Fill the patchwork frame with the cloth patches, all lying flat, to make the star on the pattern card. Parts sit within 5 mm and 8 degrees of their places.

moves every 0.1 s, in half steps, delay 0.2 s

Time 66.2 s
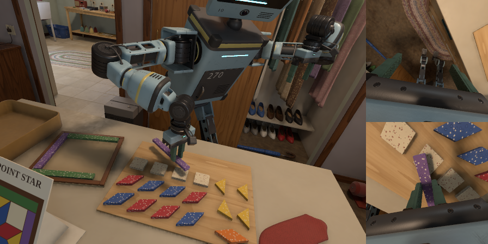C532 R504633396502600501422502437023e438556425 L629567462500600500415500447110e679543511

R373500482500540500497
R373500482500540500500e460506571
R371500482500540500497e469510566
R379502485500538500500e476508552
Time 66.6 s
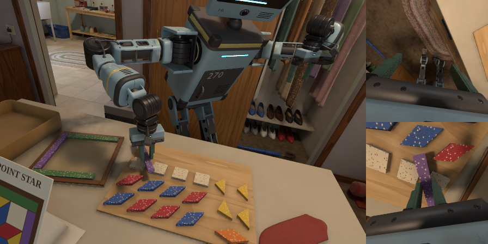C532 R476633391502600500407502463023e425556443 L629567462500600500415500447110e679543511

R385508485500536502500e483504541
R403514486500530502500e490504525
R423518490500524500500
R450514492500516500500
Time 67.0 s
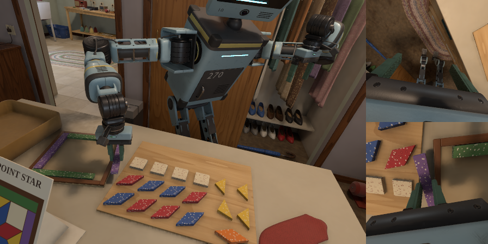C532 R451634388502600500401502490023e420558455 L629567462500600500415500447110e679543511

R470510496500508502497
R488506497500504500497
R498502500500502500497
hold
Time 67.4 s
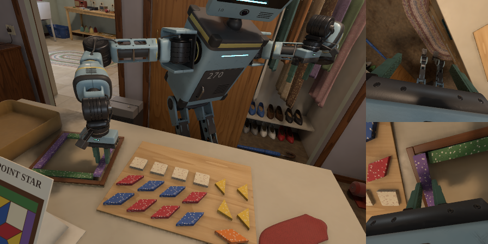C532 R441637386502600500400502500023e419558457 L629567462500600500415500447110e679543511

R500498500500498500497
R500500500500500500497
R500500500500500500497
hold
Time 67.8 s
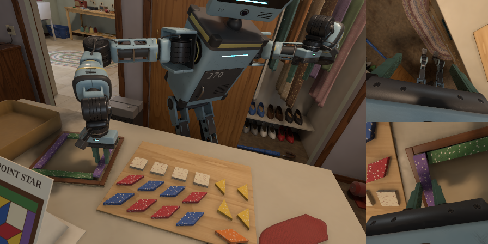C532 R441637386503600500400503500023e419558457 L629567462500600500415500447110e679543511

hold
R500506502502500502497
R500512502
R500520502502498502500
R500524500
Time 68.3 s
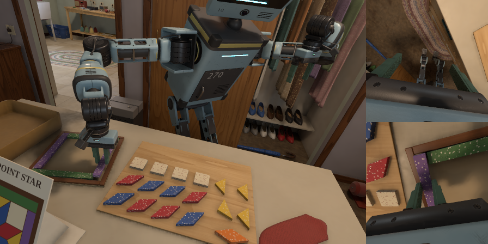C532 R441637386502600500400502500023e419558457 L629567462500600500415500447110e679543511

R500518498500500500497
R500508498
hold
hold
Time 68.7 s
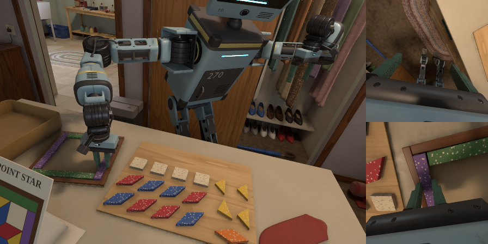C532 R441642386501600501400501500023e420558455 L629567462500600500415500447110e679543511

R500500500500500500497
R500500500500500500497
R500500500500500500506
hold
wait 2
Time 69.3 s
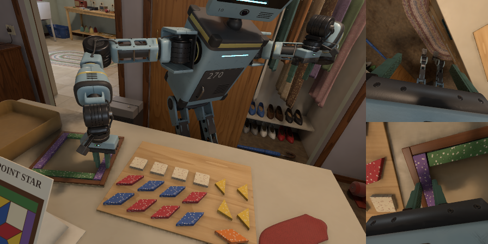C532 R442642386501600501400501500029e420558455 L629567462500600500415500447110e679543511

R500484500
R504468498500502500522
R519468491500512500500
R537478483500526500500e503502484
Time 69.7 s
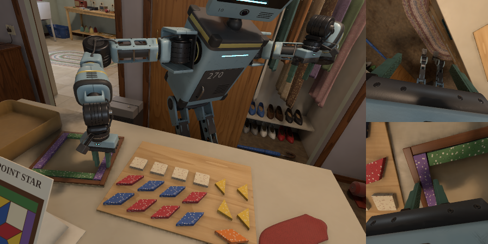C532 R442640386501600501400501500036e420558455 L629567462500600500415500447110e679543511

R556484474500542500500e514504469
R571488467498552500500
R577496464498554500500
R575506466500554500500
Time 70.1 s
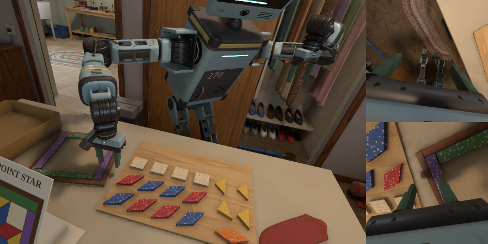C532 R451635382501600500403501523051e421558452 L629567462500600500415500447110e679543511

R565512469500548500500
R552514476498538500500
R533514485500526500500
R519510491500514500500
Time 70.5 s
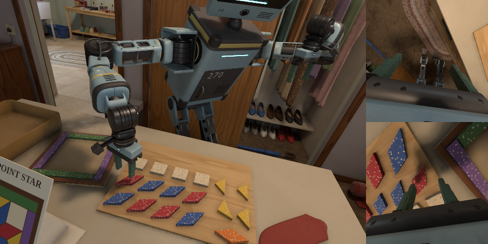C532 R466636375501600500418501557051e427557440 L629567462500600500415500447110e679543511

R508506497
hold
R500500500500500500500
hold
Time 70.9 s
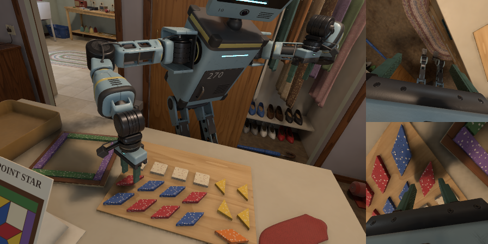C532 R469638374501600500423501564051e430557435 L629567462500600500415500447110e679543511

R500502500
R498514500
R498528500502500498497
R498524498
R498512498500502500497
hold
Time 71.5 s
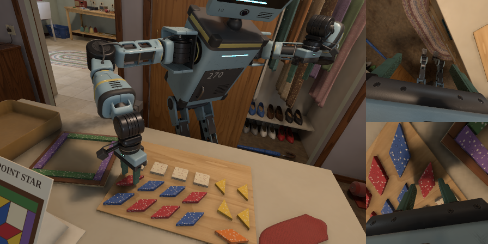C532 R469641374501600500423501564048e430557434 L629567462500600500415500447110e679543511

R502500502500500500500
hold
R500500500500500500497
R500500500500500500496
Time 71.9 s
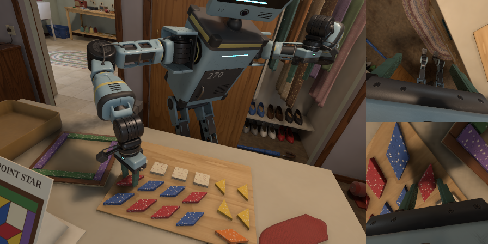C532 R469642374501600501424501565045e431557434 L629567462500600500415500447110e679543511

hold
R500500500500500500497
hold
R500500500500500500497
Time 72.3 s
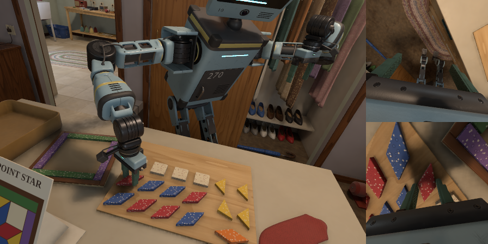C532 R469642374501600501424501565041e431557434 L629567462500600500415500447110e679543511

hold
R500500500
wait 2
R500482500500500500497
R496466502500500500496
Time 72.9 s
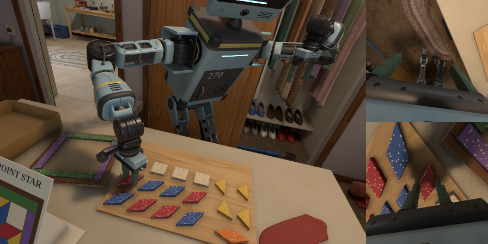C532 R469642374501600501424501565036e431557434 L629567462500600500415500447110e679543511

R479466514500500500509
R458474531500502500497
R434478549500504500496e460506573
R417480562500506500509e457510591
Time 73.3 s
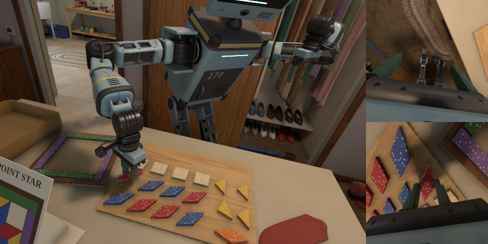C532 R467637375501600501424501565034e429557437 L629567462500600500415500447110e679543511

R408488569500506500509e458512599
R404496573500506500509e466510600
R406504571502504500500e475504594
R411510567502504500500e484504581
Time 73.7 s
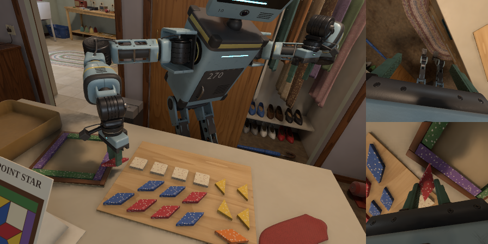C532 R451633387502600500426501567033e420558455 L629567462500600500415500447110e679543511

R423514556500504502500e489500569
R440516544500504502500e494502552
R462514527
R477514518
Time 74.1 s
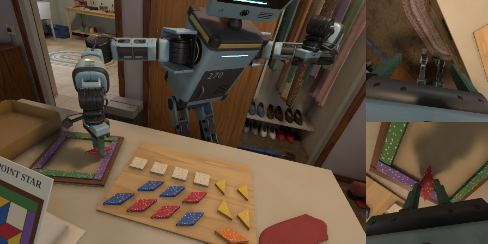C532 R432635401502600500428501570033e415559474 L629567462500600500415500447110e679543511

hold
hold
R500500500
hold
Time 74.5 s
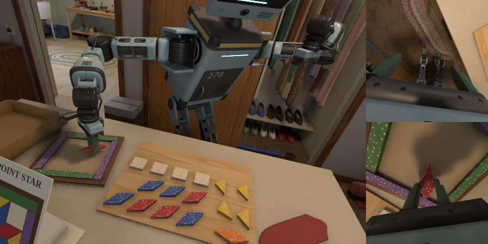C532 R426637405501600500429501570033e415559478 L629567462500600500415500447110e679543511

hold
R502504500500502498500
R502510502
R502520500
R500526500
R500520500
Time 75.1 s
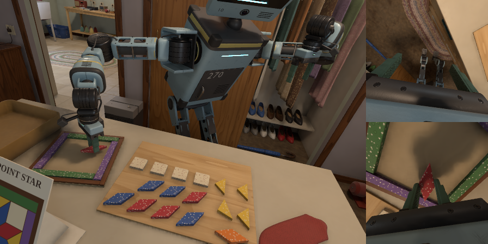C532 R427639405502600500430501571033e415559478 L629567462500600500415500447110e679543511

R500510500
hold
hold
R500500500500500500510
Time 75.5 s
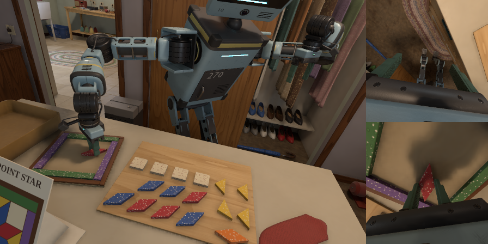C532 R427642405502600500430501571033e415560477 L629567462500600500415500447110e679543511

hold
hold
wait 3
R500482500e499500508
R502466496500500500508e499498508
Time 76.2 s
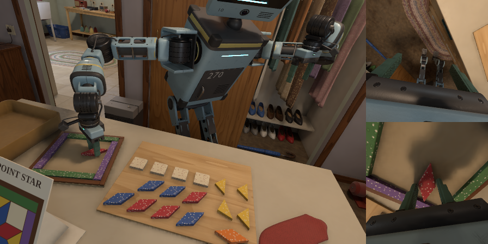C532 R427642405502600500430501571043e415560477 L629567462500600500415500447110e679543511

R515466481e501498488
R531476460502498500500e503498464
R549480436500496500500e509502433
R560484420500496500500e515498413
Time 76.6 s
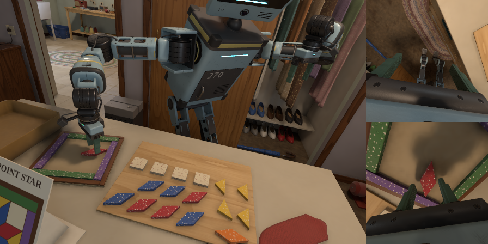C532 R428637404502600500430501571051e415559477 L629567462500600500415500447110e679543511

R567490413500494500500e522496403
R571494407500494500500e532492396
R571502407500496500500
R574500405500496500500
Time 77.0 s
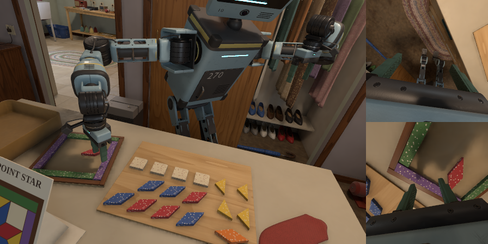C532 R440633388502600501427501569051e418559460 L629567462500600500415500447110e679543511

R571504409500494500500
R565508417
R554514430498496500500
R543516443498496500500
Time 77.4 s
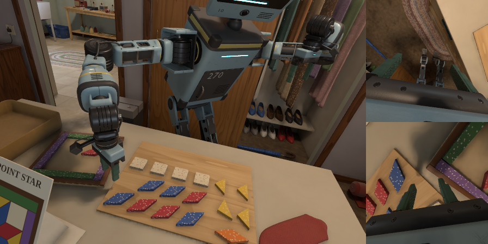C532 R455634368502600502425500566051e429557437 L629567462500600500415500447110e679543511

R527514464e535496461
R516510479
R507506490
hold
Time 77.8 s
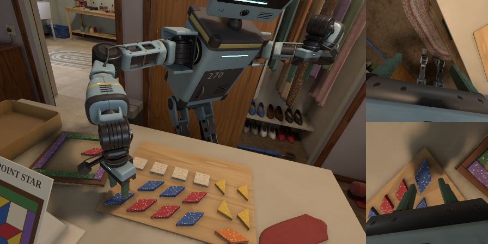C532 R465637356502600501423500564051e439556424 L629567462500600500415500447110e679543511

hold
hold
hold
R498514500500500502500
R498528500500500502497
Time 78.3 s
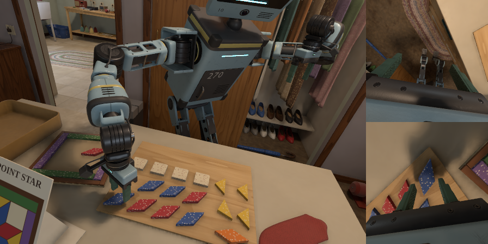C532 R466638355502600501423501564051e440556423 L629567462500600500415500447110e679543511

R498524500
R500512500
R500504500498500500497
hold
